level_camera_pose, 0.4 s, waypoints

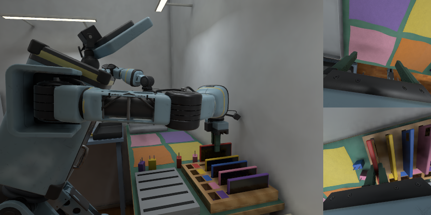R 218 278 722, 0 100 0, 22 0 -98, 10. L -91 193 1152, 0 100 0, 20 0 -98, 110. Base. Camera 1176, 0 13 99, 100 3 0
R555569430500600500522500402010 L477548538500600500520500402110 B500500500

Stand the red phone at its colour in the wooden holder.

R555570430500600501522500403007
